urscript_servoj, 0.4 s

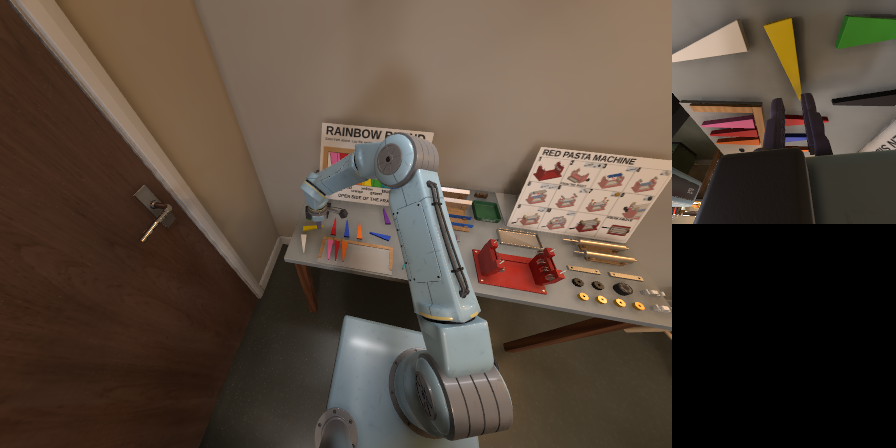R joints -20 58 33 90 -55 51 -48, 494 372 38, -1 1 -100, 96 27 0, 18. Torso joints 526. Camera 12 200 725, 58 13 -80, 22 -98 0
servoj([-0.3538, 1.0185, 0.5758, 1.5749, -0.9518, 0.8959, -0.8398])
rq_move(193)
set_torso([0.526])

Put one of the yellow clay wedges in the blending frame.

servoj([-0.3544, 1.0423, 0.5889, 1.5337, -0.9739, 0.9255, -0.9662])
